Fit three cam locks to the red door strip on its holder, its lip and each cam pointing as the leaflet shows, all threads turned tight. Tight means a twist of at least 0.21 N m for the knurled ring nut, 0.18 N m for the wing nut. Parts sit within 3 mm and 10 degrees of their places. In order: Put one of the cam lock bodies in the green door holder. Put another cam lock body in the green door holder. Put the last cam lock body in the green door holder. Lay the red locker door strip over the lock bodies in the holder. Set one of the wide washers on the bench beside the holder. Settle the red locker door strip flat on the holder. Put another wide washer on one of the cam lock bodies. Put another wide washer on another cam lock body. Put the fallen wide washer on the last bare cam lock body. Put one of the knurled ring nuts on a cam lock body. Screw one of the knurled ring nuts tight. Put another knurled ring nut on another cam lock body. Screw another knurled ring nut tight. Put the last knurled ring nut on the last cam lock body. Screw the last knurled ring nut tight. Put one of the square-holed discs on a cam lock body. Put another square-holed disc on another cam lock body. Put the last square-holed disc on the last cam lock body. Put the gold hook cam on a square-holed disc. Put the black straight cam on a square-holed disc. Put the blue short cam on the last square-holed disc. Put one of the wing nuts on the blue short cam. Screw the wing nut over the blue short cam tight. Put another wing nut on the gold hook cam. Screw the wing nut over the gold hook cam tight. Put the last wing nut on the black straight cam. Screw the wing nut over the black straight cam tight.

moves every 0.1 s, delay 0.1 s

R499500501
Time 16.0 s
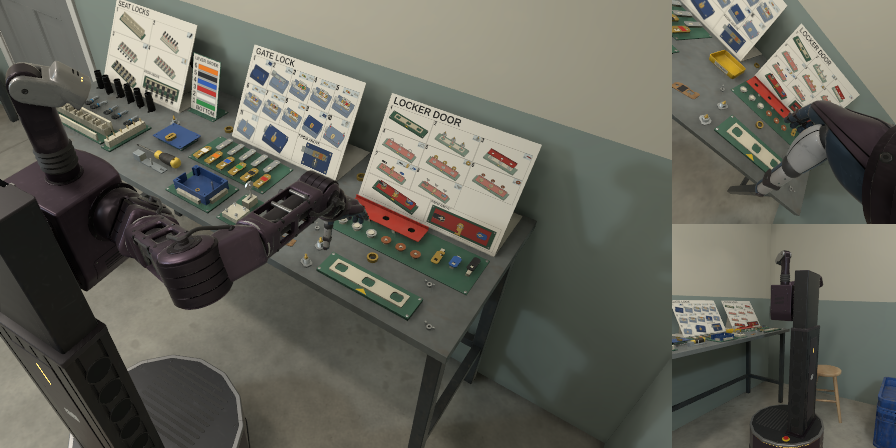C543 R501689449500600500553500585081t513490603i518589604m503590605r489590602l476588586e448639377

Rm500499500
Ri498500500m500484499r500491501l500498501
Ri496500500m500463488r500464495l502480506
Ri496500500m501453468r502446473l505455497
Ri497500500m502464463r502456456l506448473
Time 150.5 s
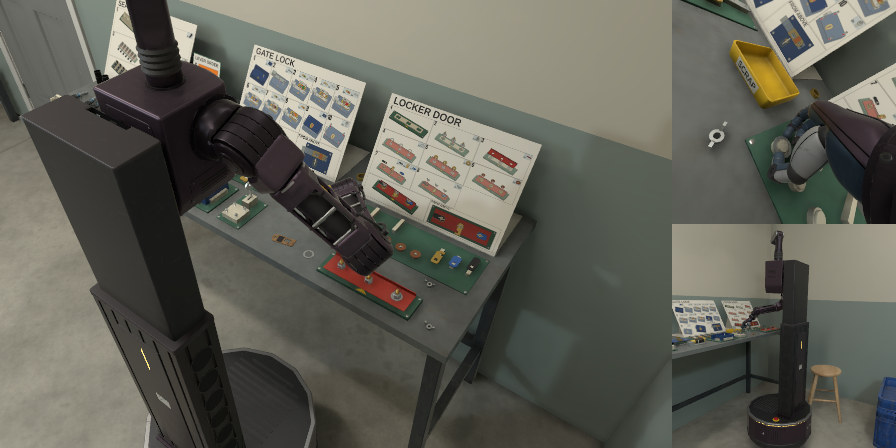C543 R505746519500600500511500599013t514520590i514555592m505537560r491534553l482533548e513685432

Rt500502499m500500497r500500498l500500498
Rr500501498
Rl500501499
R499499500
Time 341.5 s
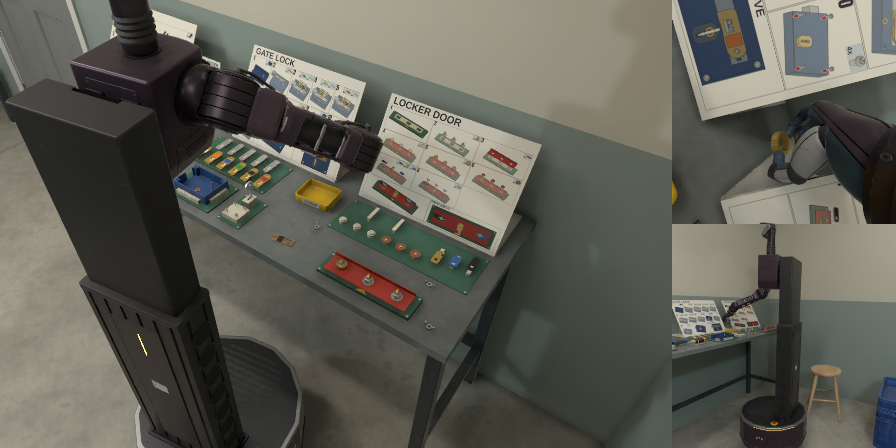C543 R518730563537593495515500599014t514521590i514557592m505538553r492535548l482535543e514661482

R471471459e518489466
R465486451500497500500e512496464
R464494448500494500500e509497463
R472498443499488500500e510490457
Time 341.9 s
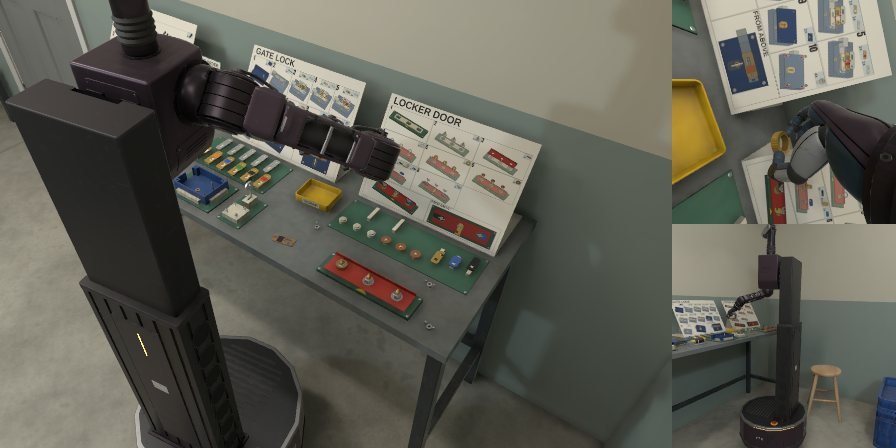C543 R504722543537593498509499600014t514521590i514557592m505538553r492536547l482535542e519658468

R484497440499483500500e513479450
R502495439500479500500
R515493440500478500500
R521493445499479500500
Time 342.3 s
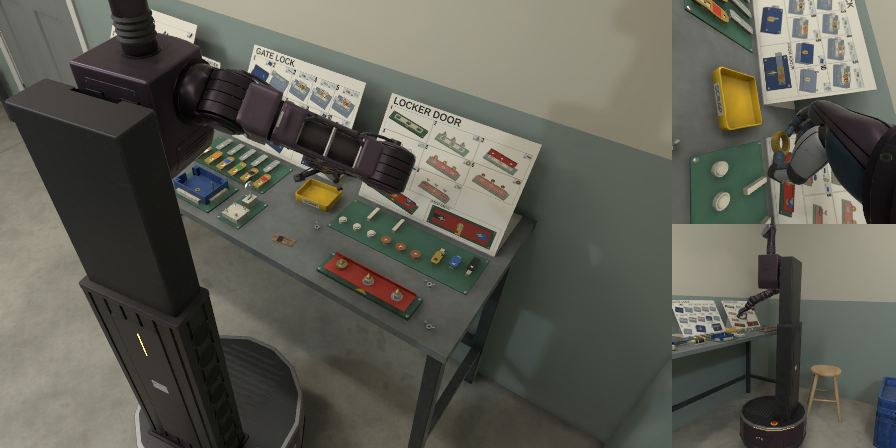C543 R505720522538592507485499599014t514521590i514557591m505538553r492536547l482535542e524647446

R520493451499482500500
R517494460500487500500
R513496469500491500500
R509498479499494500500
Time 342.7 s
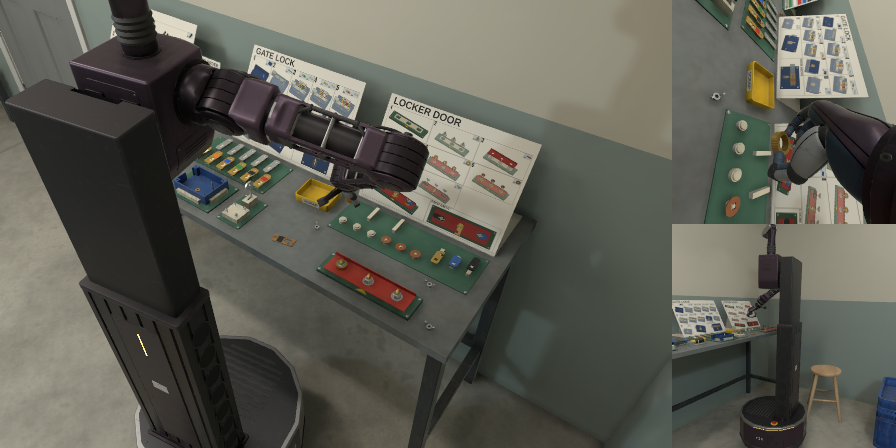C543 R512718505536592514466499594014t514521591i514557591m505538553r492536547l482535542e524632432

R505499487
R502499494
R500499499500500501500
hold
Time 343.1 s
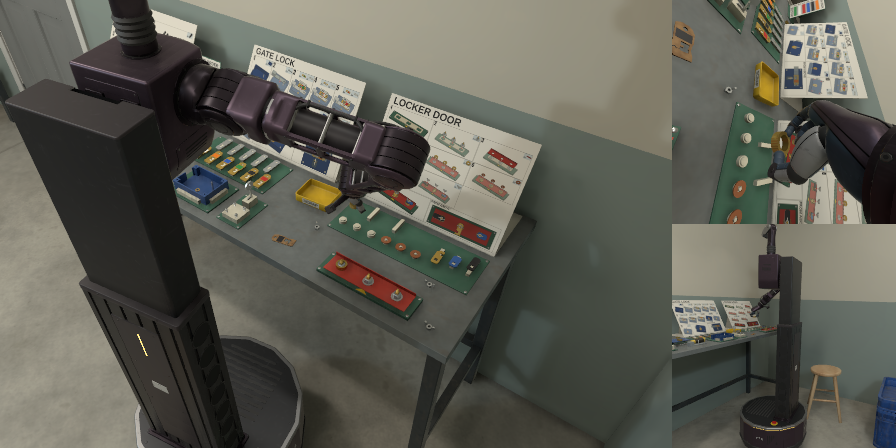C543 R513717502535593514463499593014t514521591i514557592m505538553r492536547l482535542e524629430

hold
hold
R499500500
B499499499
B492495489
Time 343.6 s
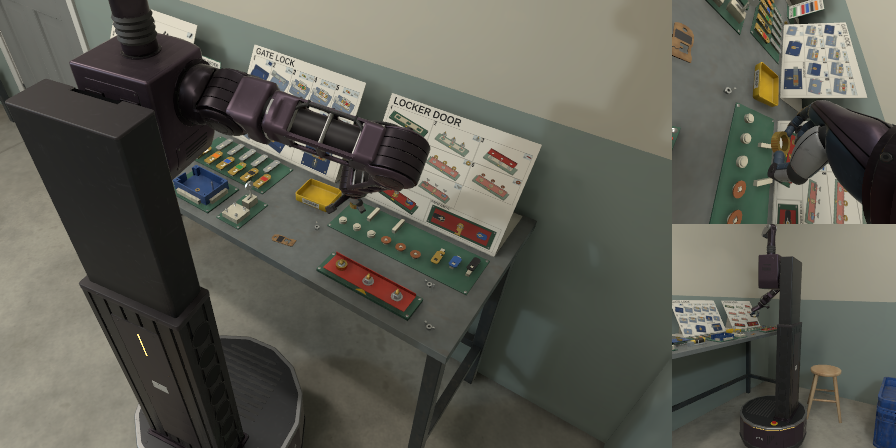C543 R513717501535593514463499593014t514521591i514557592m505538553r492536547l482535542e524629430

B480488472
B469482456
B464478449
B467480453
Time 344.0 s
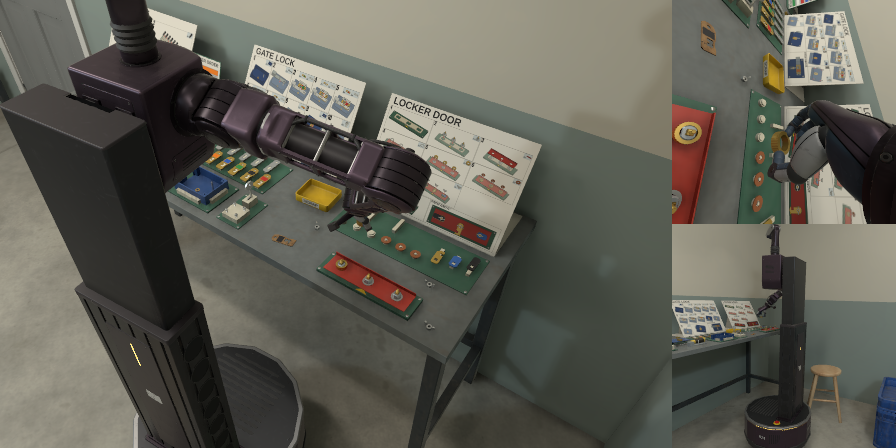C543 R518717476536593510474499597014t514521591i514557592m505538553r492536547l482535542e520629404

B477486466
hold
hold
hold
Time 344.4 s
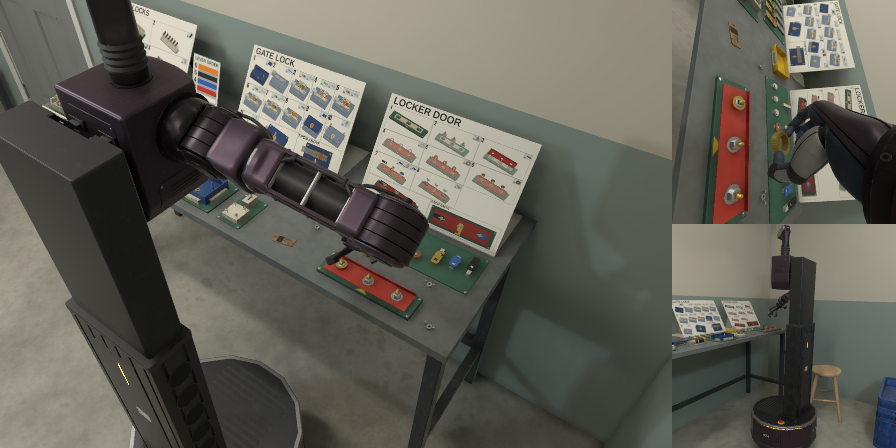C543 R519717462537593508480499598014t514521591i514557592m505538553r492536547l482535542e517629390

hold
hold
hold
hold
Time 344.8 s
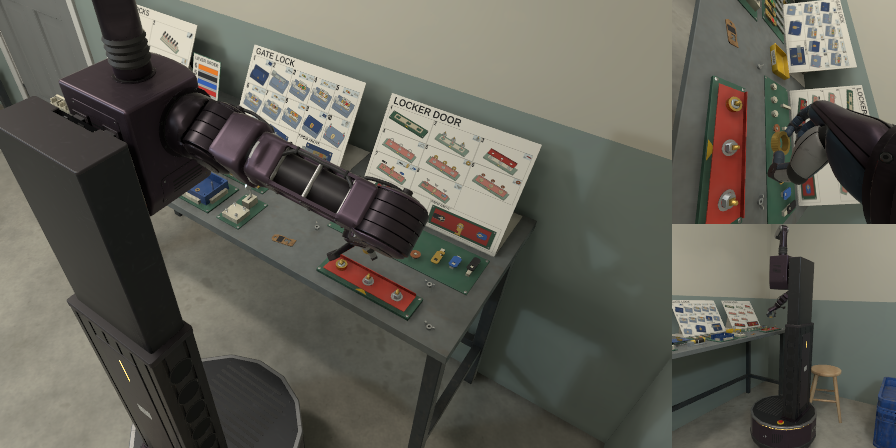C543 R519717462537593508480499598014t514521591i514557592m505538553r492536547l482535542e517629391

hold
hold
hold
hold
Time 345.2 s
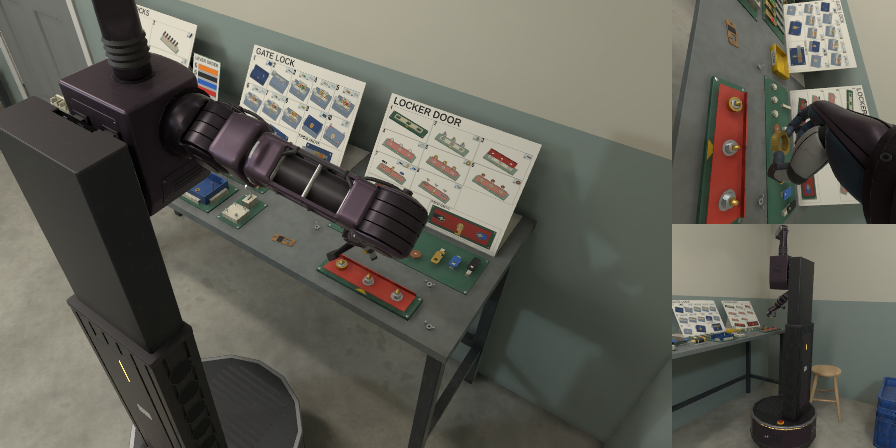C543 R519717463537593508480499598014t514521591i514557592m505538553r492536547l482535542e517629391

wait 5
R499500501
R499500502
hold
hold
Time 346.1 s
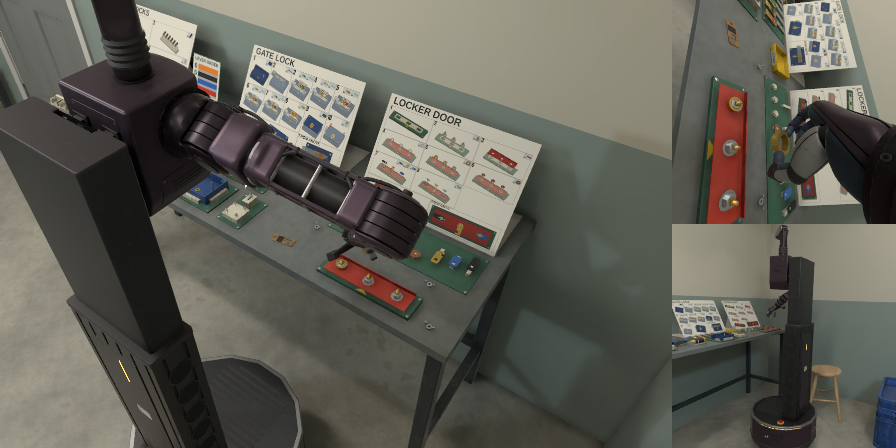C543 R519717463537593508480499598014t514521591i514557592m505538553r492536547l482535542e517629391

hold
R500504501
R500509500
R499518500
R499526500
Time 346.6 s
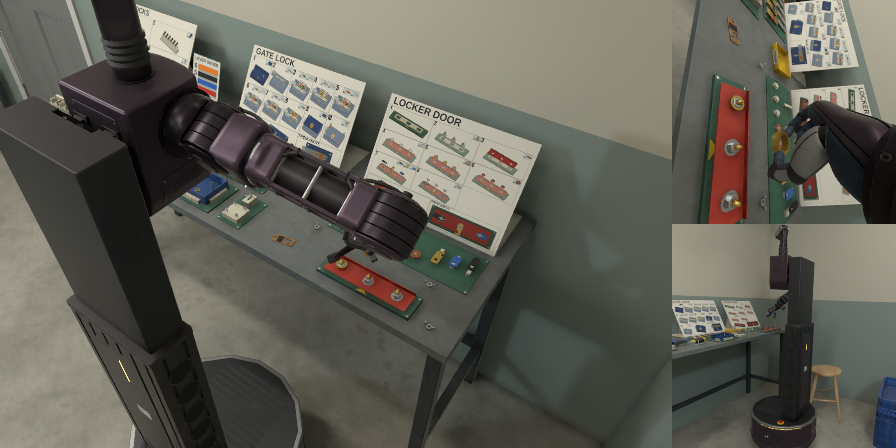C543 R519721463537593508480499598014t514521591i514557592m505538553r492536547l482535542e518632392

R500533501
R500534501499501500500
R500531500
R499525500
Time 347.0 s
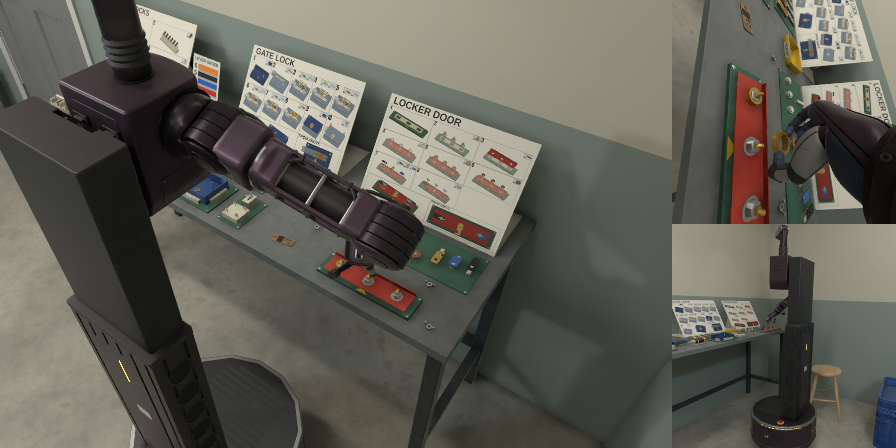C543 R520734463536593507481500598014t514521591i514557592m505538553r492536547l482535542e517642395

R499517500
R500510501
hold
R499501500
